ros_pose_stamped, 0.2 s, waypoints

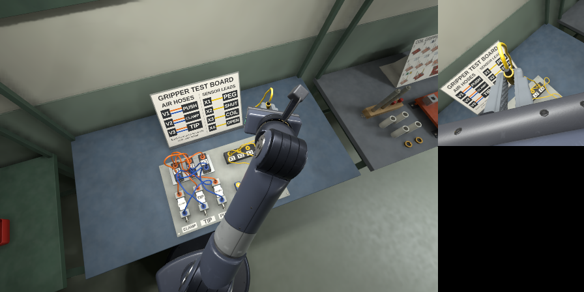R 445 -334 621, 70 -38 -61, -49 -87 -1, 12. Base. Camera 209 -102 1086, 35 -16 -92, -34 -94 3
pose: {position: {x: 0.4445, y: -0.3337, z: 0.6212}, orientation: {x: 0.867, y: -0.228, z: 0.430, w: 0.107}}
gripper: {position: 0.0122}
base: {forward: 0.0000, left: 0.0000, turn_left: 0.000}

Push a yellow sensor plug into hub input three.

pose: {position: {x: 0.4590, y: -0.3644, z: 0.5892}, orientation: {x: 0.866, y: -0.229, z: 0.431, w: 0.109}}
gripper: {position: 0.0000}
base: {forward: 0.0000, left: 0.0001, turn_left: 0.000}
